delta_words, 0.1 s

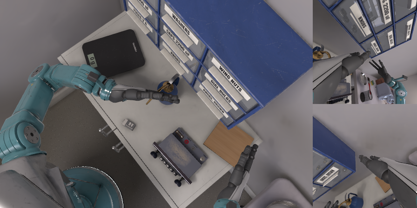R 177 794 69, -41 24 88, 87 39 30, 48, tips 69 88 86, 34 145 94, 6 157 98. L -18 793 157, 47 -14 -87, -87 -27 -42, 48, tips 68 -88 86, 34 -144 96, 6 -157 98. Camera 1084, 0 97 25, 100 0 0

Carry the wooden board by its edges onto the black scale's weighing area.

R right 19 down 48 near 7 tipnear 1 ccw 6 tipright 3 open 1t501500500i500501499m500501500 L right 32 down 22 near 31 tipaway 5 ccw 1 tipleft 7 open 1t501500500i500498497m500500500
